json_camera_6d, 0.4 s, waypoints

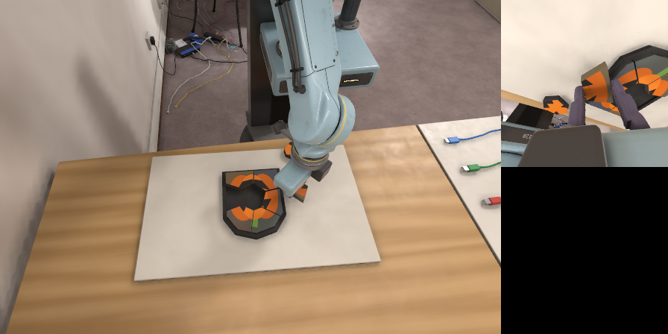R 110 28 579, 1 54 84, -68 62 -39, 36. Base. Camera 575, -1 -54 -84
{"arm": {"position": [0.110, 0.028, 0.579], "rotation": [0.733, 0.569, -0.373, -0.680, 0.621, -0.389], "gripper": 0.036}, "base": [0.000, 0.000, 0.000]}

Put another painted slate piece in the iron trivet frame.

{"arm": {"position": [0.014, 0.044, 0.578], "rotation": [0.200, 0.825, -0.529, -0.980, 0.171, -0.104], "gripper": 0.026}, "base": [0.000, 0.000, 0.000]}
